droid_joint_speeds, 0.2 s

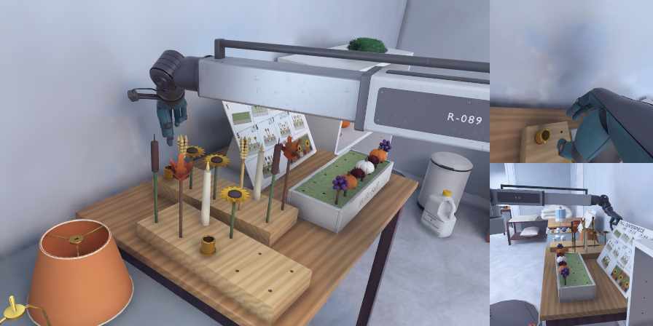R joints 18 86 305 -33 -66 52, 833 -350 170, -11 -5 -99, 43 -90 0, 43, tips 15 19 122, 24 76 123, 6 76 123, -9 31 79, -18 33 70. Torso joints 689. Base. Camera 476 598 579, 14 -89 -42, -98 -19 9

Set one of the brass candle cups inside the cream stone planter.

[0.00, -0.22, 0.018, -0.06, 0.18, 0.14, 0.54, 0.000, 0.000, 0.000, 0.000, 0.000, 0.000, 0.000, 0.000, 0.000, 0.000, 0.000, 0.000, 0.000, 0.000, 0.000, 0.000, 0.000, 0.000, 0.00]
